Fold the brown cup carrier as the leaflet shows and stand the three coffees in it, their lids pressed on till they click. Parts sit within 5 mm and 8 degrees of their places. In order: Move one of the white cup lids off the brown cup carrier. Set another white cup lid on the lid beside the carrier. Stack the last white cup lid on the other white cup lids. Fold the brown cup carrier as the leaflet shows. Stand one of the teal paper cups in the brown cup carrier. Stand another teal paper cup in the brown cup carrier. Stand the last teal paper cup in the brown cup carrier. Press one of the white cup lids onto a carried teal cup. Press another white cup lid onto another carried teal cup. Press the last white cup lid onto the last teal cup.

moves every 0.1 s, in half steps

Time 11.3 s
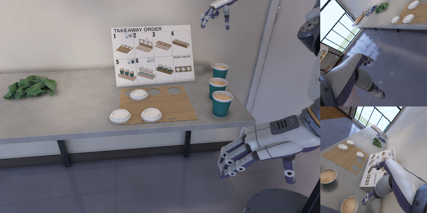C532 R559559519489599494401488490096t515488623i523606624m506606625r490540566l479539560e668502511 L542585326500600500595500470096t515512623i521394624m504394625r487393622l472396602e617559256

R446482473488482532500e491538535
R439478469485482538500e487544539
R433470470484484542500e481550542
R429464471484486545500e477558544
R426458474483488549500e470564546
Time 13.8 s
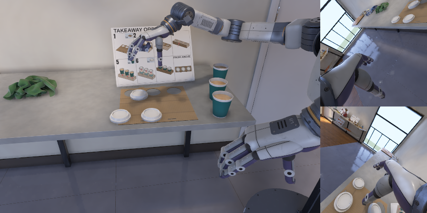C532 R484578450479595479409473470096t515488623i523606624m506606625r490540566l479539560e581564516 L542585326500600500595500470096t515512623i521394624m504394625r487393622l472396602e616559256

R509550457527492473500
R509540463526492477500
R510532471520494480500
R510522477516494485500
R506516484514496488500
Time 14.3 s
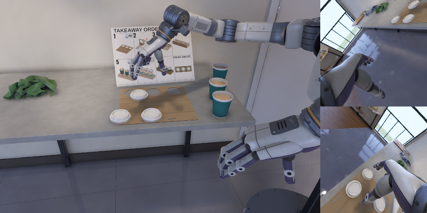C532 R487587443497600497408496461096t515488623i523606624m506606625r490540566l479539560e572562506 L542585326500600500595500470096t515512623i521394624m504394625r487393622l472396602e616559256

R505508488509498492500
hold
R501502499
hold
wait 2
R500522500t500505501i500492501m500495500
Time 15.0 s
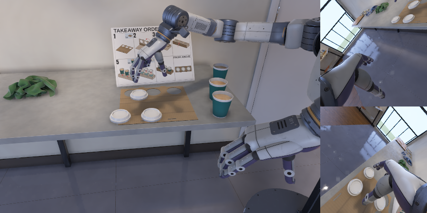C532 R487588442500600500408500460096t515488623i523606624m506606625r490540566l479539560e570561504 L542585326500600500595500470096t515512623i521394624m504394625r487393622l472396602e617559256

R500548500
R500576503t500505501i500493500m500495500
R499590501500498500500t500505500m500495500
R500598500t500503500m500499500
R501592499t500509501i500496501m500496500r500500499l500500499
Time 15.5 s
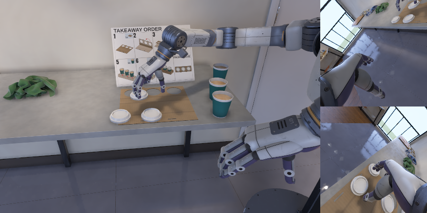C532 R487607442500600500409500460086t515496624i523596625m506599625r490540566l479539560e572570505 L542585326500600500595500470096t515512623i521394624m504394625r487393622l472396602e617559256

R503578500t500501500i501500500l500499500
R500556500m500498500
R500528500
Ri500501500
hold
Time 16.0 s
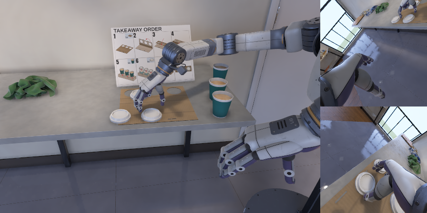C532 R487620442500600500409500460084t515497624i524596625m506596625r490540566l478539560e574576505 L542585326500600500595500470096t515512623i521394624m504394625r487393622l472396602e617559256

hold
R500516500
R500532500
R503538500
R500530500
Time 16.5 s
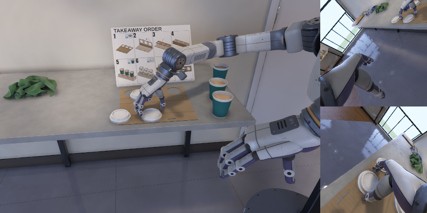C532 R488625442500600500409500460084t515497624i524596625m506596625r490540566l478539560e574578504 L542585326500600500595500470096t515512623i521394624m504394625r487393622l472396602e617559256

R500520500
hold
hold
hold
Rt500513500i500487500m500488500
hold
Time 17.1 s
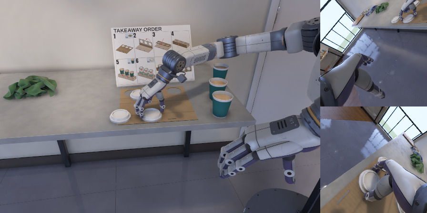C532 R488627442500600500409500460070t515504625i524589625m506590625r490540566l478539560e574579504 L542585326500600500595500470096t515512623i521394624m504394625r487393622l472396602e617559256

Rt500512500i500488500m500488500
Rt500502500i500501500m500500499
Rt500508500i499500500m500498499r500501498l501501498
Rt501514500i499496500m500495499r500500497
Rt501514500i499494500r500500497l501501497
Rt501515499i499491500m500490499r500500497
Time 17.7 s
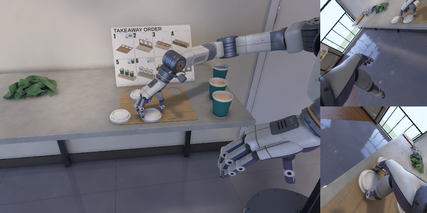C532 R488627442500600500409500460067t515506624i524587625m506590625r490540563l479539558e574579504 L542585326500600500595500470096t515512623i521394624m504394625r487393622l472396602e617559256

Rr500500497l500500498
Rr500500497l500500498
Ri500492500r500500497l500500498
R501488501
R501466501r499501498l500501498
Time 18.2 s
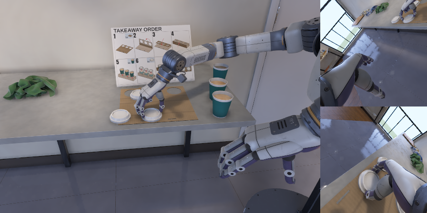C532 R488626442500600500409500460067t515506624i524586625m506589625r491540559l479540554e574579504 L542585326500600500595500470096t515512623i521394624m504394625r487393622l472396602e617559256

R512456514500502500500
R530466532501504499500
R544480550500506500500i499493500r500501498l500501498
R551494559500506500500
R554504562500506500500
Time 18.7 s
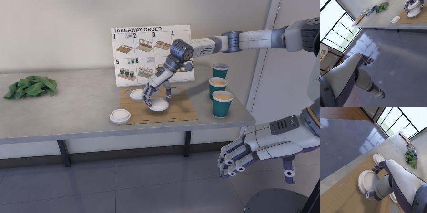C532 R496619451500600500407500463067t515506624i524586625m506589625r490541556l478542551e582575513 L542585326500600500595500470096t515512623i521394624m504394625r487393622l472396602e617559256

R554504562500508500500r500502499e561478552
R554504559500508497500
R554504559499506499500
R556506561500506500500
R554504562500508500500
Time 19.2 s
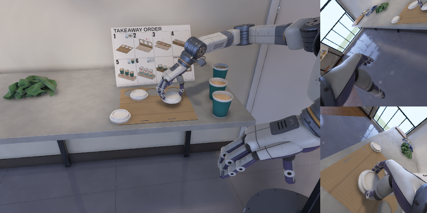C532 R511620468499600500405500469067t515506624i524586625m506589625r490543555l478542551e600570526 L542585326500600500595500470096t515512623i521394624m504394625r487393622l472396602e617559256

R554502562501508499500
R554504562500506497500
R554504562499506499500
R554504562500508500500
R554504559500508500500
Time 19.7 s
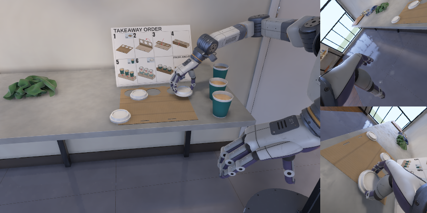C532 R525621485500600500403500476067t515506624i524586625m506589625r490543555l478542551e619560534 L542585326500600500595500470096t515512623i521394624m504394625r487393622l472396602e617559256

R554504559500506500500
R554504562501506499500
R554504562500508497500
R551506559499508499500
R550512555500506500500
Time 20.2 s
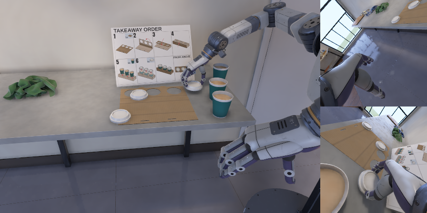C532 R540622501500600500402500483067t515506624i524586625m506589625r490543555l478542551e636548536 L542585326500600500595500470096t515512623i521394624m504394625r487393622l472396602e617559256

R536520541500504500500
R517528520
R502526504
hold
R500504500
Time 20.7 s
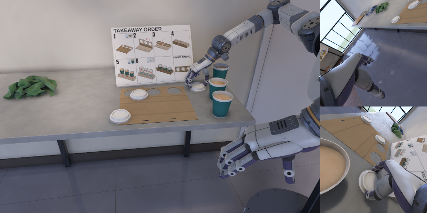C532 R544628506500600500401500484067t515506624i524586625m506589625r490543555l478542551e639545536 L542585326500600500595500470096t515512623i521394624m504394625r487393622l472396602e617559256

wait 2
Rt500508500i500496500m500495500
Rt500501500i500500501m500500501
Rt500498500i500502500m500502500
Rt500496500i500504500m500505500
Rt500491500i500509499m500509499r500499502l500499501
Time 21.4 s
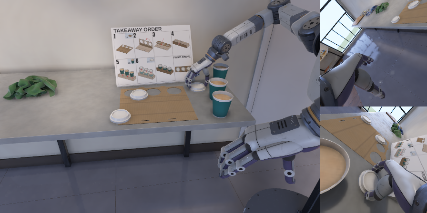C532 R544628506500600500401500484074t515502624i524590626m506592625r490543555l478542551e639545536 L542585326500600500595500470096t515512623i521394624m504394625r487393622l472396602e617559256

Ri500509500m500505500r500498506l500499503
Rt500496500i500505500r500499504
Rr500497504l501499505
Rt500501500i500499500r500499505
Rl500500503
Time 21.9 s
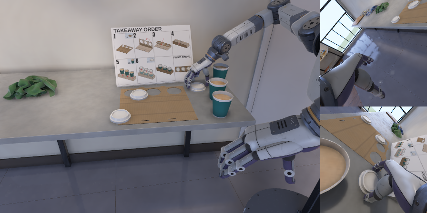C532 R544628506500600500401500484085t515497624i524597626m506596625r490540563l479540557e639545536 L542585326500600500595500470096t515512623i521394624m504394625r487393622l472396602e617559256

R500484500r500501503l500500502
R499460499r500500502l501499502
R481448485l500500501
R454458464500502500500l500500501
R428478446500504500500
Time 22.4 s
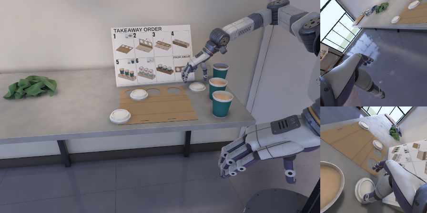C532 R540619503500600500401500485084t515497624i524596626m506596625r490540566l478540559e637547536 L543585326499600500595501470096t515512623i521394624m504394625r487393622l472396602e617559256

R416494438500506500500
R411500434500506500500
R411502434500506500500e400564480
R410502433501504501500
R410502433501504501500
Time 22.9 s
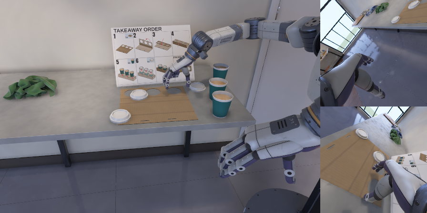C532 R514618484500600500401500490084t515497624i524596626m506596625r490540566l478540559e611564532 L542585326500600500595500470096t515512623i521394624m504394625r487393622l472396602e616559256

R413502433500506500500
R413502433500506500500
R413502433501504501500
R413502435501504501500
R413502435501506501500e415516430
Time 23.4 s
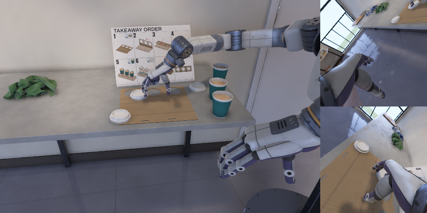C532 R493619468501600500400501494084t515497624i524596626m506596625r490540566l478540559e586575516 L542585326500600500595500470096t515512623i521394624m504394625r487393622l472396602e616559256

R413502433500506503500e419508425
R411502431500506503500e423506418
R411504434e423500409
R414502437500504500500
R416500438500506500500
